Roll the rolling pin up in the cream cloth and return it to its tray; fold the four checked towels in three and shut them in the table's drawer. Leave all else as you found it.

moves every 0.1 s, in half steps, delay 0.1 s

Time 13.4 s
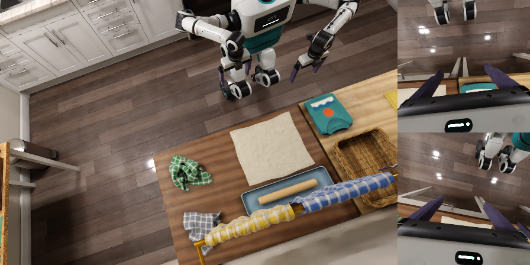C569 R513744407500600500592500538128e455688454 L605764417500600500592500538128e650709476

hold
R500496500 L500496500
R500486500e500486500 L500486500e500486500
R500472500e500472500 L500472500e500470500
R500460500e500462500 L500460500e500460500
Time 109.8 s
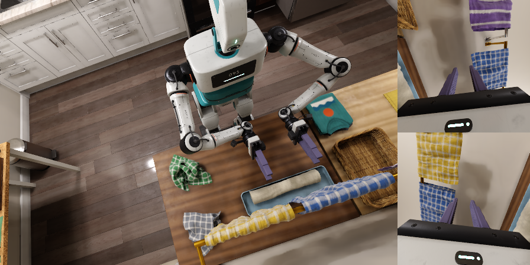C569 R545731274529467410511594468040e462719312 L595731291530466411489406532037e626722396

R529474464464498488500 L522476461466500488500
R528472463465498490500 L519474462466500488500
R525470464465500490500 L517470463466500488500
R520470467466500488500 L516470465466500488500
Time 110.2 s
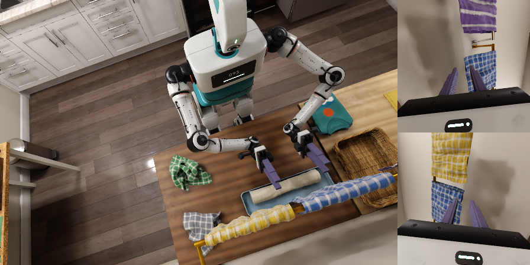C569 R551725266525441423519581444037e470724316 L599725283526441423481419556037e619727387

R517470468470500490500 L516472465470500490500
R514470465482500496500 L514472465481500494500e467500459
R513470462494500498500 L513470462
R510466463 L512464464
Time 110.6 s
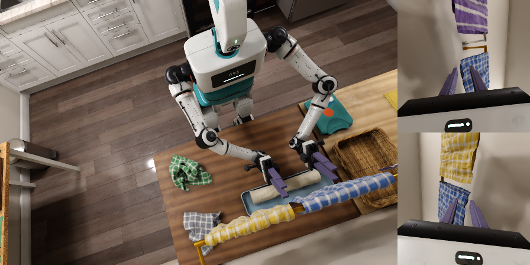C569 R554718258522429433523570432037e478726320 L602719275522429433477430568037e613728379

R512464464 L512462464
R512458464 L512458464
R508460469 L511460468
R505474480 L506476481
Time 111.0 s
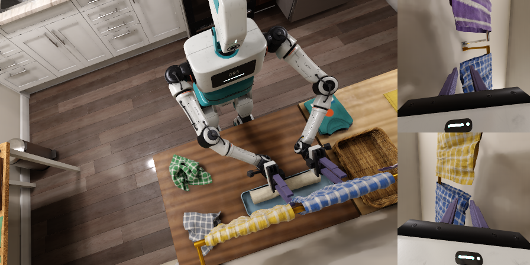C569 R557710251522429433523570433037e480722319 L605710267522429433477429567037e612724376

L502492494
hold
hold
hold
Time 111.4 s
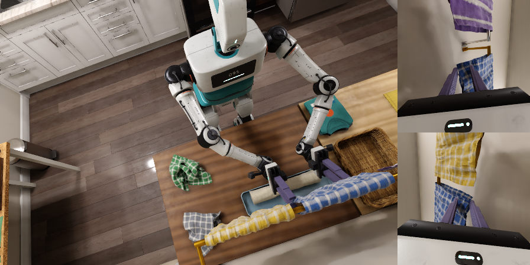C569 R557708250522429433523571433037e480722319 L605709266522429433477429567037e612724376

hold
hold
hold
hold
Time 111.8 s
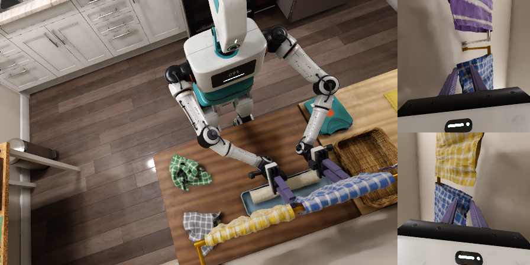C569 R557708250522429433523571433037e480722319 L605709266522429433477429567037e612724376

hold
hold
hold
R500500500500500500493 L500500500500500500493
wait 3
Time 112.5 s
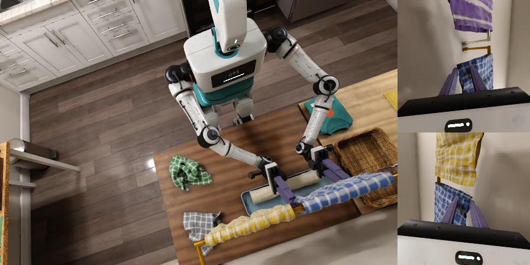C569 R557708250522429433523571433037e480722319 L605709266522429433477429567030e612724376

L500500500500500500493
hold
R500500500500500500493 L500500500500500500493
hold
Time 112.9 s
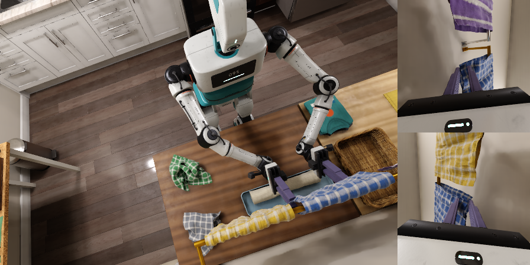C569 R557708250522429433523571433023e480722319 L605709266522429433477429567016e612724376

R500500500500500500493 L500500500500500500494
hold
R500500500500500500494 L500500500500500500497
hold
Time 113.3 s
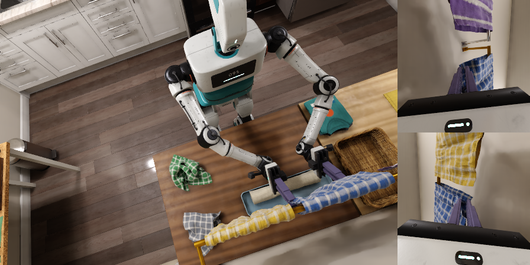C569 R557708250522429433523571433010e480722319 L605709266522429433477429567005e612724376

R500500500500500500497 L500500500500500500497
hold
R500500500500500500497
hold
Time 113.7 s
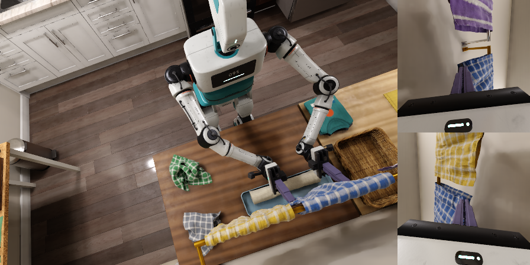C569 R557708250522429433523571433002e480722319 L605709266522429433477429567002e612724376

hold
L500500500500500500504
hold
R500500500500500500504
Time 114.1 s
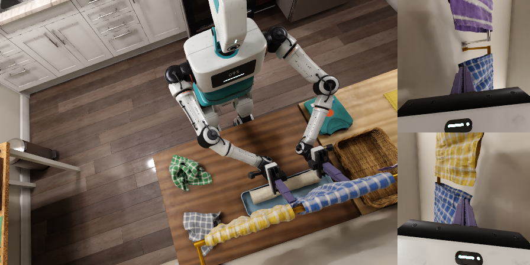C569 R557708250522429433523571433002e480722319 L605709266522429433477429567002e612724376

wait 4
R494490519509500503500e472470478 L494488517509500503500
R487480538519500506500e445448462 L490478537517500506500
R481468549521500507500e440444465 L485468550521500507500
R483466549523500508500 L485466550523500508500
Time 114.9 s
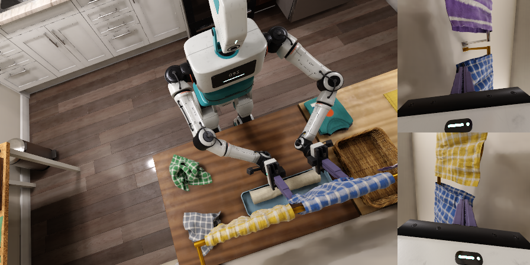C569 R555706255524437426520577440002e471713313 L603706272525436427479423560002e620719384

R483464549525500508500 L483464549525500508500e544456555
R482462551523500508500 L482460551525500508500
R482460551523500508500 L483460549525500508500
R483460549525500507500 L484458547525502508500
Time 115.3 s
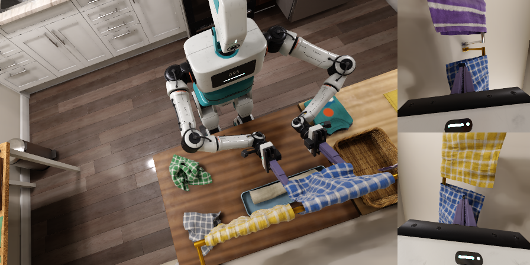C569 R551698266528453417515588455002e461704310 L600698283529453416485412544002e628710396

R483456549523500506500 L481456549521502507500
R483452549521502507500 L483452549519500506500
R483450549519502506500e496456501 L484448547519500506500e512456532
R484448547519500506500e501452504 L483446549519500506500e509450530
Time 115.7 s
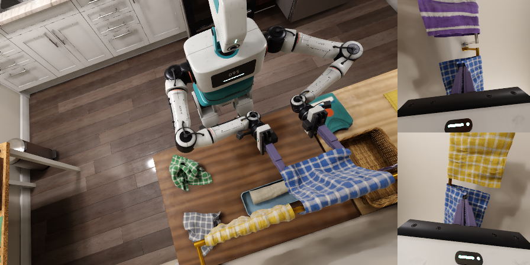C569 R547688277530470410509595471002e458695309 L596688293530469410490405529002e632701405

R486444548519500506500e502456505 L483446549519500506500
R486442548520500505500e508460507 L486444548519500506500
R486442548520500505500 L486442546521498507500
R484442547519500506500 L484444545521498507500
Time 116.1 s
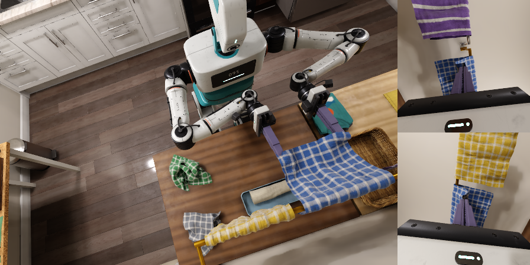C569 R544676288532484406505599485002e459686310 L593676304531483406495401516002e633690410

R484442545517502506500 L483446545519500506500
R485444544517502506500e516442520 L485448544519500506500
R488448542519500506500e500414530 L488450542521500507500
R486450542521500505500e489402538 L486452542523500508500
